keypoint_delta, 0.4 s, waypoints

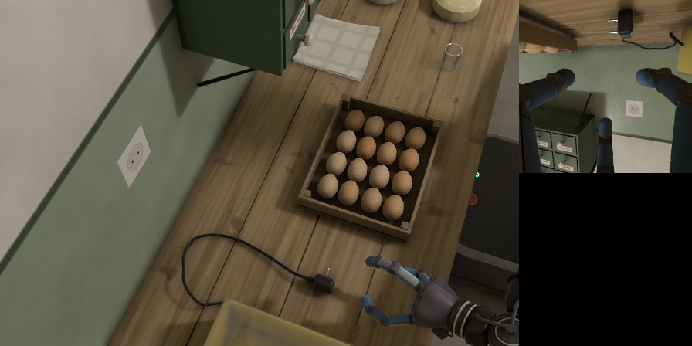R 170 1022 407, -74 34 58, -67 -47 -57, 74, tips 0 -45 146, 39 23 147, -39 23 147. Camera 1139, -4 85 53, 100 4 0

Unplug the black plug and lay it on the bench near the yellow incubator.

R527497494500498503497494495t500500500i500500500m501499500
